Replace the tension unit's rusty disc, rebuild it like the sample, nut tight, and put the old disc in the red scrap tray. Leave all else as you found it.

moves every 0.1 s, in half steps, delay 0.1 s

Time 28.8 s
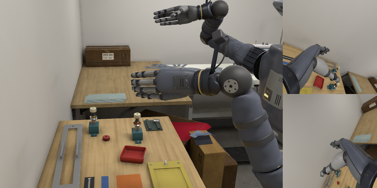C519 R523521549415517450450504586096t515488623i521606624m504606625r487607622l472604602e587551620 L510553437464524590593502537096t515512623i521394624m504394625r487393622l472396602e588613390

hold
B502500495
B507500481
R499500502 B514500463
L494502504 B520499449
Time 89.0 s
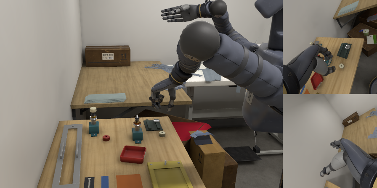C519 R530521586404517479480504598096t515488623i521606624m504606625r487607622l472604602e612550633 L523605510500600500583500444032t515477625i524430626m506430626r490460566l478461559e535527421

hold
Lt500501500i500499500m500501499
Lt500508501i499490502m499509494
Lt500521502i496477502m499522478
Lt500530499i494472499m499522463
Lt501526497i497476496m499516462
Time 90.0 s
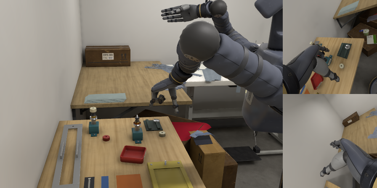C519 R530521586404517479480504598096t515488623i521606624m504606625r487607622l472604602e612550633 L522605510500600500583500444071t515512623i517394624m506457577r490460566l478461559e535527421

hold
Lm500500499
hold
Lt500492502i500508502
L498496499t500484501i500516501
L496494499500502500500t500485499i500516498
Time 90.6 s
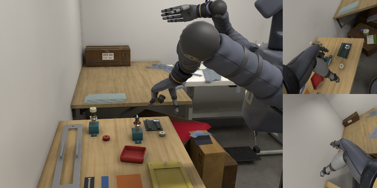C519 R530521586404517479480504598096t515488623i521606624m504606625r487607622l472604602e612550633 L522605510500600500583500444065t515508624i515399625m506457574r490460566l478461559e535527421

L492494499500506500500t500489495i500512492
L486496497500508500500t500491490i501512483
L480500495500508500500t501489485i501511486
L475500493502510501500t501490487i501510491
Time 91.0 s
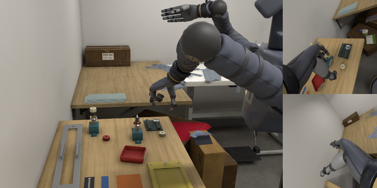C519 R530521586404517479480504598096t515488623i521606624m504606625r487607622l472604602e612550633 L520604509500600500580500441036t515490617i516421612m506457574r490460566l478461559e535528418

L469500491502512501500t501488492i501510498
L465500490502514501500t501490497i501505500e505508480
L459500490502514501500t500496499i500504500
L456500491501516503500i500502500
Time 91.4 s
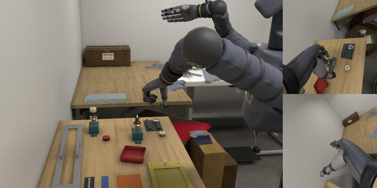C519 R530521586404517479480504598096t515488623i521606624m504606625r487607622l472604602e612550633 L513604508499600501574501433018t517476607i517430608m506457574r490460566l478461559e536530413

L456500491501518503500t500501500
L456500491502518501500t501497500
L459504490502516501500t500499500i500502500
L465508492501516503500t500496499i501506498m500500498r500500498l501500499
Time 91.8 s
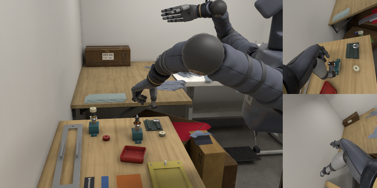C519 R530521586404517479480504598096t515488623i521606624m504606625r487607622l472604602e612550633 L503604506499600502565503424016t517476606i517432608m506457574r490460566l478461559e535534410

L472514495501516503500t500499500i500501500m500499500r500500501l501500500
L480520495502514501500i500498500m500500501r500500501
L489524496500514500500m500500501l500500501
L496524499499512502500e496510501
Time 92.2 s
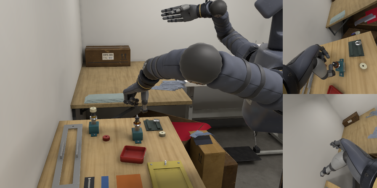C519 R530521586404517479480504598096t515488623i521606624m504606625r487607622l472604602e612550633 L497608505498600503556504417014t517474606i517433607m506457574r490460566l479461559e533540409

L500524500
L500522500502502501500
L500518500
L500514500500500500500
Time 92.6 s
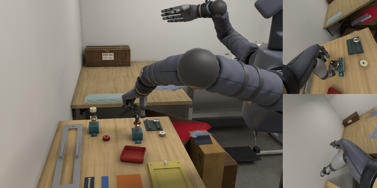C519 R530521586404517479480504598096t515488623i521606624m504606625r487607622l472604602e612550633 L497613505498600504552505415015t517474606i517432607m506457574r490460566l479461560e532541409

L501512498
L500510500
hold
hold
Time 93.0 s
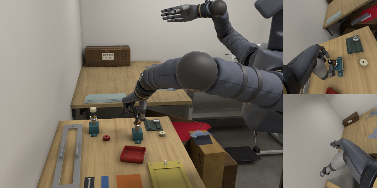C519 R530521586404517479480504598096t515488623i521606624m504606625r487607622l472604602e612550633 L497615505498600504552504415015t517474606i517432607m506457574r490460566l479461560e532542409

hold
Lt500495500i500505500
hold
Li500505500
Li501505500
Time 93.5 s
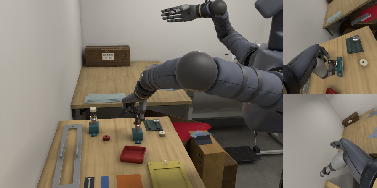C519 R530521586404517479480504598096t515488623i521606624m504606625r487607622l472604602e612550633 L497615505498600504552504415008t517470606i518437608m506457574r490460566l479461560e532542409

Lt501499500i501505500
Lt501498500i501505500
Lt500497500i500505500
Lt500500499i500501499
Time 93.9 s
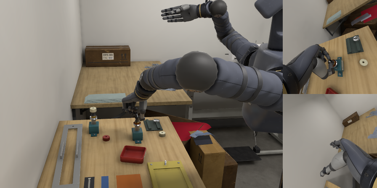C519 R530521586404517479480504598096t515488623i521606624m504606625r487607622l472604602e612550633 L497615505498600504552504415005t518469607i518441608m506457574r490460566l479461560e532542409

L501502498t500498498i500503498m500500498r500500498l500500498
Lm500500497r500500497
Lt500496499m500500497l501500497
L500500500i501504499m500500497r500500497
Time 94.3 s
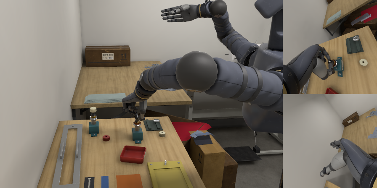C519 R530521586404517479480504598096t515488623i521606624m504606625r487607622l472604602e612550633 L497615505498600504552504415005t518468607i518441608m506457571r490460564l479461558e532542409

L500498500m500500497r500500497l500500498
Lt500497498i501504498m500500497r500500497l500500498
L500498500
L500496500m500499498r500499498l500499498
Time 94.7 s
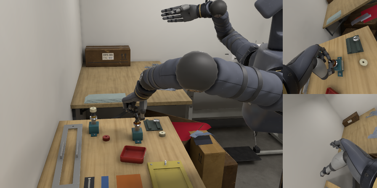C519 R530521586404517479480504598096t515488623i521606624m504606625r487607622l472604602e612550633 L497615505498600504552504415004t518468607i519441608m506457568r490460560l479461555e532542409

L500488500
L500474500
L503466499
L506468494
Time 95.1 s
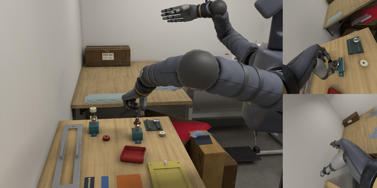C519 R530521586404517479480504598096t515488623i521606624m504606625r487607622l472604602e612550633 L497610505498600504552504415005t518468607i519441608m506456567r490459559l479460554e533541408

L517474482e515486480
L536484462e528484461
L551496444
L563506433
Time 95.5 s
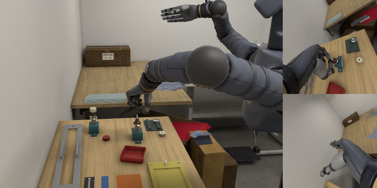C519 R529521586404517479480504598096t515488623i521606624m504606625r487607622l472604602e612550633 L504607497497600504552505415005t518468607i519441608m506456567r490459559l479460554e539538399

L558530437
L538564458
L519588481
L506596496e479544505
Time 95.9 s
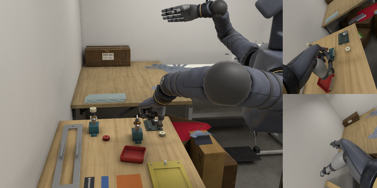C519 R530520586404517479480504598096t515488623i521606624m504606625r487607622l472604602e612550633 L513619487497600504552505415005t518468607i519441608m506456567r490459559l479460554e543546390

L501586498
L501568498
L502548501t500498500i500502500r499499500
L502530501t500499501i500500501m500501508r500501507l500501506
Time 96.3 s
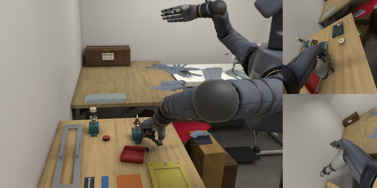C519 R530521586404517479480504598096t515488623i521606624m504606625r487607622l472604602e612550633 L513635487498600504552504415000t518465605i519445606m506456566r490459559l479460554e539555392

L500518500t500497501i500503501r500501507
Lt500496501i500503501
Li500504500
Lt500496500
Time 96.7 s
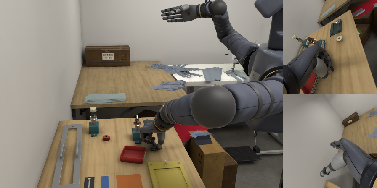C519 R530521586404517479480504598096t515488623i521606624m504606625r487607622l472604602e612550633 L513637487498600504552504415000t518461607i519448608m506457574r490460566l478461560e539557392

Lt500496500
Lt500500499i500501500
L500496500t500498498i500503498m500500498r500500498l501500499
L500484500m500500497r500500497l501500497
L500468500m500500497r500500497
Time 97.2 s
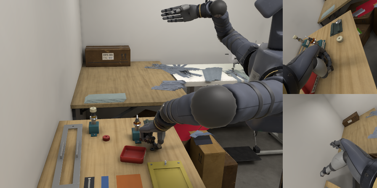C519 R529521586404517479480504598096t515488623i521606624m504606625r487607622l472604602e612550633 L513635487498600504552504415000t518460606i519448607m506457572r490460564l479461558e539556391

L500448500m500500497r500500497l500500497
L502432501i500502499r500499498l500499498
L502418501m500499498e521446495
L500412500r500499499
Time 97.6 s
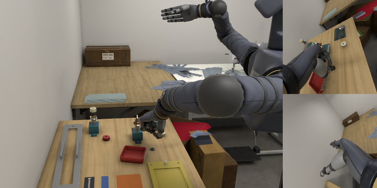C519 R529521586404517479480504598096t515488623i521606624m504606625r487607622l472604602e612550633 L513621487497600504552505415000t517460606i519449607m507456569r490459561l479460555e543547390

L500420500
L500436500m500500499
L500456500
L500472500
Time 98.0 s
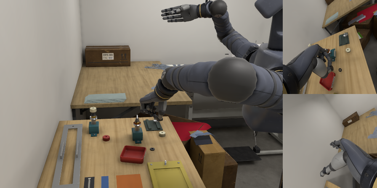C519 R530521586404517479480504598096t515488623i521606624m504606625r487607622l472604602e612550633 L514607487498600504552504415000t517460606i519449607m507456568r490459561l479460555e546540388

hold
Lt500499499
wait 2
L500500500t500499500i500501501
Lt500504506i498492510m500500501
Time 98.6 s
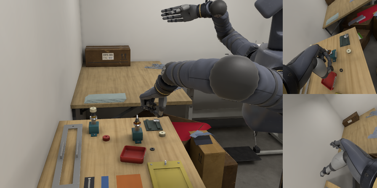C519 R530521586404517479480504598096t515488623i521606624m504606625r487607622l472604602e612550633 L513605487498600504552504415000t517461606i519449608m507456568r490459561l479460555e547540388

Lt500521517i496472518m500500502r499500501
Lt499540518i495458515r499500502l500500501
Lt499543510i498458505m500500505r500502503l500502503
Lt499527501r500502503l500501504
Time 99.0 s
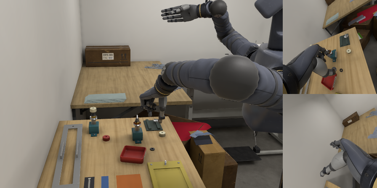C519 R530521586404517479480504598096t515488623i521606624m504606625r487607622l472604602e612550633 L513605487498600504552504415052t517498626i514406626m507456571r490460563l479460557e547540388

Lt498513498i501488498r500500502l500501503
Lt499506498r500500502
Lr500499501
Li500499500
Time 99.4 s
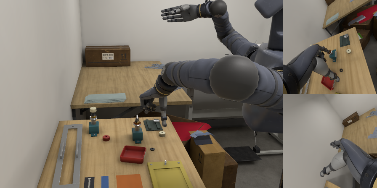C519 R530521586404517479480504598096t515488623i521606624m504606625r487607622l472604602e612550633 L513605487498600504552504415072t515512623i515395623m507456574r490460565l478461559e547540388

hold
hold
L500496500501500498500t499495502i500502501
L497492501501500496500t500486502i500510502
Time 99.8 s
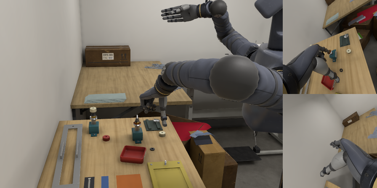C519 R530521586404517479480504598096t515488623i521606624m504606625r487607622l472604602e612550633 L513605487498600504552504415071t515511623i515395624m507456574r490460566l478461559e547540388

L495490502504500495500t500486501i500511501
L494490504504500493500i500513500
L489492509506500489500t500495500i500512500
L482496515506500487500i500513500e486498516
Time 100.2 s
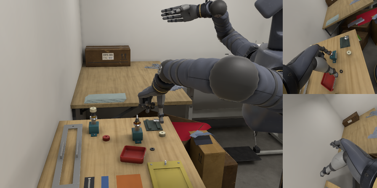C519 R530520586404517479480504598096t515488623i521606624m504606625r487607622l472604602e612550633 L512603488504600507552504415047t515496626i515411625m507456574r490460566l478461559e546541389

L476498521507500486500t500498498i500513500
L472500526507500486500t500491499i500512500
L471502528510502484500t500489500i500512500
L469502528510502482500t500489500i500505500
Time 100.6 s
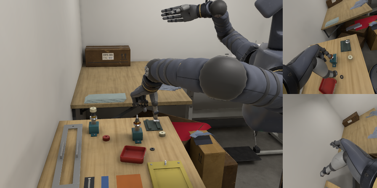C519 R530521586404517479480504598096t515488623i521606624m504606625r487607622l472604602e612550633 L507602494516598513552503415032t515489624i515427625m507456574r490460566l478461559e541543394

L468500525508500482500t500490500i500505500
L469500528508500484500t500490500i500503500
L469500528510500484500t500501500i500501500
L471502528510500482500t500497499i500507499m500500499r500500499l501500499
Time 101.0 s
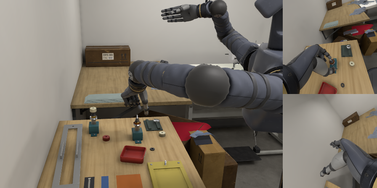C519 R530521586404517479480504598096t515488623i521606624m504606625r487607622l472604602e612550633 L500602500529594519552501414020t515479624i515431625m507456574r490460566l478461559e535549400

L476510521510500482500t500497500i500501500m500500501r500500501l501500500
L480518514510500484500r500500501
L489526507506500487500t500496500
L496530501506500489500i500503499m499500499r500500499e494520506
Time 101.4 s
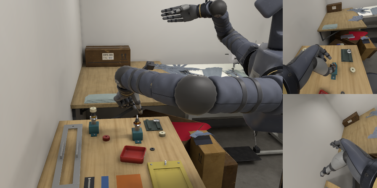C519 R529521586404517479480504598096t515488623i521606624m504606625r487607622l472604602e612550633 L496606504540588525552500414016t515476624i515433625m507456575r490460566l479461559e531556404

L500532500t500498500i499500500m499500500r499500500e497516501
L500530500t500497499i500503499m500500499r500500499
L500524500t500495499i500504499m500500497r500500497l500500498
L500516500t500500501i500499500m500501500r500500501l500499500
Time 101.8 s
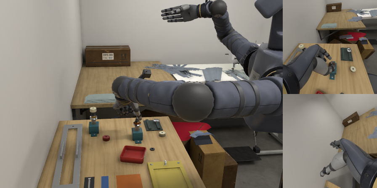C519 R530521586404517479480504598096t515488623i521606624m504606625r487607622l472604602e612550633 L496612504543587526552500414011t515472623i515436624m506456573r490460565l479461559e530559405

L500514500t500502501i500497501m500500501r500500501l500500501
L500512500m500500502
L500506500
hold
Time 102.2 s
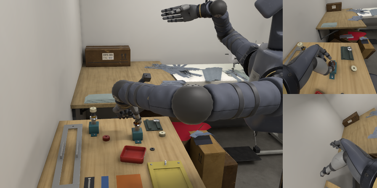C519 R530521586404517479480504598096t515488623i521606624m504606625r487607622l472604602e612550633 L496615504542587526552500414014t515474624i515433625m506456574r490460566l479461560e530561405

hold
Lt500494500i500504500
hold
Lt500494500i500504500
Lt500495500i500505500
Lt500495500
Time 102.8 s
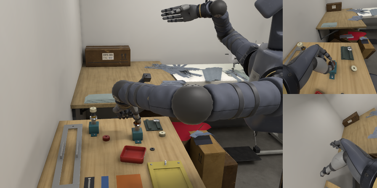C519 R530521586404517479480504598096t515488623i521606624m504606625r487607622l472604602e612550633 L496615504542587526552500414006t515468625i516437625m506456574r490460566l479461560e530561405

Lt500500499i501505500
Lt500498499i500501499
Lt500494498i501505498m500500499r500500499l500500499
Lt500492498m500500497r500500497l501500497
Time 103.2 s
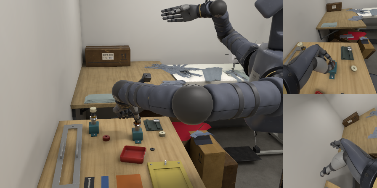C519 R530521586404517479480504598096t515488623i521606624m504606625r487607622l472604602e612550633 L496615504542587526552500414004t515467624i516440625m506456574r490460566l479461560e530561405

hold
L500490500m500500497r500500497l501500497
L500474500t501494499i500505499m500500497r500500497l500500498
L500460500m500500497l500499498
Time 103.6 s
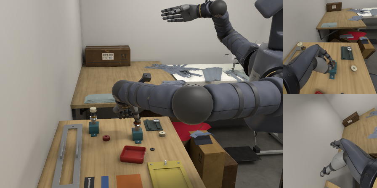C519 R530521586404517479480504598096t515488623i521606624m504606625r487607622l472604602e612550633 L496613504542587526552500414002t515466624i516441625m506456571r490460562l479461556e530559405

L500456500m500500497r500499498l500499498
L503460499
L506468496e506476496
L521478488m500500499r500499499l500499499e512480483
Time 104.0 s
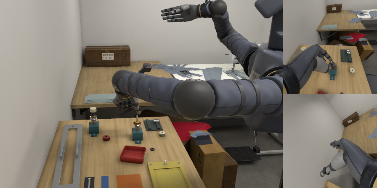C519 R530521586404517479480504598096t515488623i521606624m504606625r487607622l472604602e612550633 L497604504542587526552501414002t515465625i516440625m506456568r490459560l479460554e531555404

L543486474e523488464
L562494462e535492447
L576498452e545494437
L581506450e549500437
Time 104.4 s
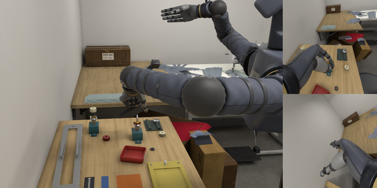C519 R529521586404517479480504598096t515488623i521606624m504606625r487607622l472604602e612550633 L507602498542587526552501414002t515465625i516440625m507456567r490459559l478459553e539553393

L578520453e550506441
L561542464499500497500
L532570479
L511588493
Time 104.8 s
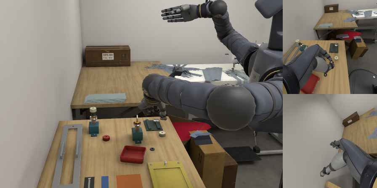C519 R530520586404517479480504598096t515488623i521606624m504606625r487607622l472604602e612550633 L522608488542587526552500415002t515465625i516440625m507456567r490459559l478459553e546556383

L502590501e487532508
L500578500e489528507
L500560500e492524506
L500542500e491516508
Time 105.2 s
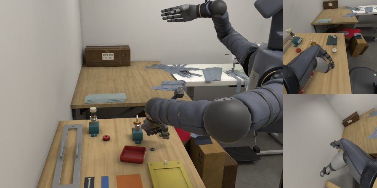C519 R529521586404517479480504598096t515488623i521606624m504606625r487607622l472604602e612551633 L523627488543586526552500415002t515465625i516440625m507456567r490459559l478459553e544563385

L500526500
L500516500
hold
hold
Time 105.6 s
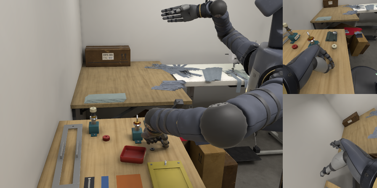C519 R530521586404517479480504598096t515488623i521606624m504606625r487607622l472604602e612550633 L523632488543586526552500415002t515466625i516440625m507456567r490459559l478459553e543565385

hold
Lt501495499i501504499
Lt500498500i500501500
Lt500501500i500499500
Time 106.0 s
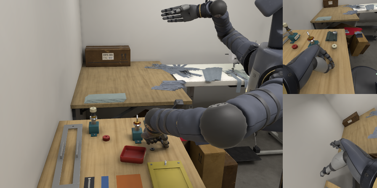C519 R530521586404517479480504598096t515488623i521606624m504606625r487607622l472604602e612550633 L523632488543587526552500415003t515466625i516440626m507456567r490459559l478459553e543565385

Lt500502500i500498500
Lt500503500i499497500
Lt500504500i499496500
Lt500505500i499496500m500500502r500500502l500500502
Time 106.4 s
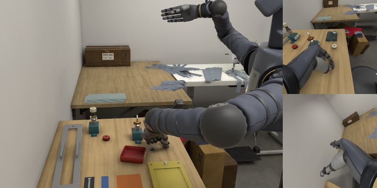C519 R530521586404517479480504598096t515488623i521606624m504606625r487607622l472604602e612550633 L523632488543587526552500415008t515469625i515437626m507456567r490459559l478459553e543565385

Li500497500r500500503
Lm500500502r500500504l501502503
Lm500500502l501502503
Lm500500502r500500502l501501503
